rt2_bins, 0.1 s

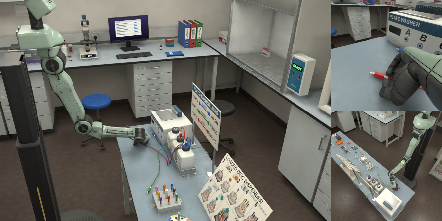R 539 126 -2, -29 41 -86, 82 57 0, 4, tips 22 40 128, 24 74 131, 8 52 90, -13 49 80. Base. Camera 175 -1668 1208, 27 85 -46, 95 -30 1

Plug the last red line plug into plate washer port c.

0 128 128 128 128 128 128 244 128 128 128 128 128 128 128 128 128 128 128 128 128 128 128
